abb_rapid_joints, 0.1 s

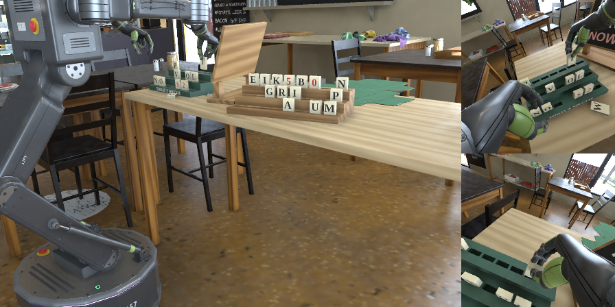R joints 85 20 -90 70 -121 51 -104, 670 -28 930, 7 38 -92, 99 -15 2, 7, tips 14 35 124, 23 57 125, 6 57 125, -10 43 56, -22 42 51. L joints 78 59 -78 107 74 -54 48, 523 189 956, -6 -34 -94, -99 16 0, 30, tips 15 -24 124, 23 -69 125, 6 -70 125, -10 -40 66, -21 -39 60. Torso joints 391. Base. Camera -724 -1369 1127, 72 62 -32, 64 -76 -4
T_ROB_R: MoveAbsJ [85.2,20.4,-90.4,70.0,-121.0,50.9,-103.8], vmax, fine, tool0;
T_ROB_R: g_MoveTo 6.8;
T_ROB_R: Set_thumb [14.5,34.8,123.8];
T_ROB_R: Set_index [23.3,56.8,125.0];
T_ROB_R: Set_middle [6.3,56.5,125.1];
T_ROB_R: Set_ring [-9.7,42.9,55.6];
T_ROB_R: Set_little [-21.9,41.8,50.7];
T_ROB_L: MoveAbsJ [78.4,59.5,-77.6,107.0,74.1,-54.1,47.7], vmax, fine, tool0;
T_ROB_L: g_MoveTo 29.9;
T_ROB_L: Set_thumb [14.6,-24.5,124.4];
T_ROB_L: Set_index [23.4,-69.2,125.1];
T_ROB_L: Set_middle [6.2,-69.5,125.3];
T_ROB_L: Set_ring [-10.1,-40.0,65.9];
T_ROB_L: Set_little [-21.1,-38.9,59.5];
Set_torso [391.3];
Set_base [0.0,0.0,0.0];

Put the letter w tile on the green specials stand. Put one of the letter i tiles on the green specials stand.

T_ROB_R: MoveAbsJ [83.9,20.3,-90.9,69.5,-122.5,49.6,-103.0], vmax, fine, tool0;
T_ROB_R: g_MoveTo 0.0;
T_ROB_R: Set_thumb [16.2,51.9,117.8];
T_ROB_R: Set_index [21.8,49.1,122.1];
T_ROB_R: Set_middle [5.6,47.7,120.7];
T_ROB_R: Set_ring [-9.8,43.1,55.5];
T_ROB_R: Set_little [-21.2,41.0,51.4];
T_ROB_L: MoveAbsJ [77.4,60.0,-77.8,106.8,73.3,-52.7,47.5], vmax, fine, tool0;
T_ROB_L: Set_thumb [14.8,-24.6,124.4];
T_ROB_L: Set_index [23.4,-69.3,125.1];
T_ROB_L: Set_middle [6.1,-69.0,125.5];
T_ROB_L: Set_ring [-10.2,-39.9,66.0];
T_ROB_L: Set_little [-21.4,-39.1,59.1];
Set_base [0.0,-0.2,0.0];
